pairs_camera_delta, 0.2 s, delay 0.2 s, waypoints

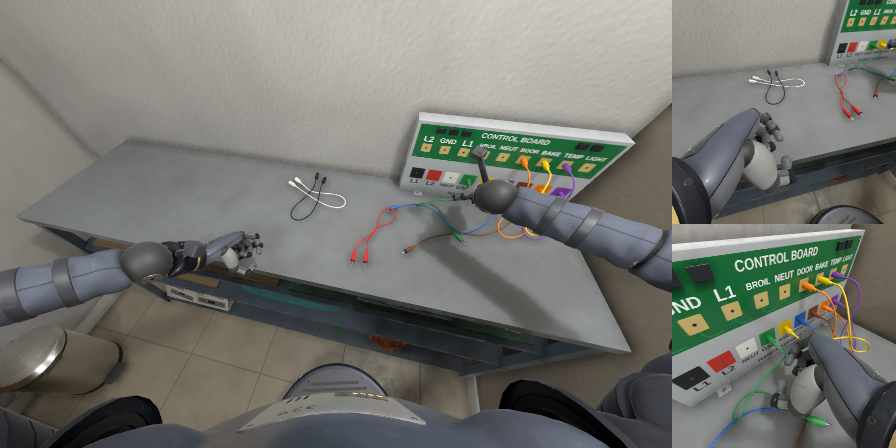R 384 -88 683, -21 6 97, 93 -28 22, 13, tips 18 27 107, 17 67 108, 6 43 74, -10 40 66, -21 40 59. L -194 93 570, 57 57 59, -14 78 -61, 13, tips 17 -27 107, 17 -67 107, 7 -44 74, -10 -40 66, -22 -39 60. Base. Head -2 52. Camera 596, 0 -62 -79

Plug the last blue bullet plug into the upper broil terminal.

R: position x=-34 y=+14 z=-7 rotation rx=-0.5 ry=-10.8 rz=-13.9 grip=-1 thumb thumb_x=+0 thumb_y=+0 thumb_z=+0 index index_x=+0 index_y=+0 index_z=+0 middle middle_x=+0 middle_y=+0 middle_z=+0 ring ring_x=+0 ring_y=+0 ring_z=+0 little little_x=-1 little_y=+0 little_z=+0 | L: position x=+1 y=+0 z=+0 rotation rx=+0.0 ry=-0.2 rz=-0.1 grip=+1 thumb thumb_x=+0 thumb_y=+0 thumb_z=+1 index index_x=+1 index_y=+0 index_z=+0 middle middle_x=+0 middle_y=+0 middle_z=+0 ring ring_x=+0 ring_y=+0 ring_z=+0 little little_x=+0 little_y=+0 little_z=-1 | base forward=+0 left=+0 turn_left=+0.0
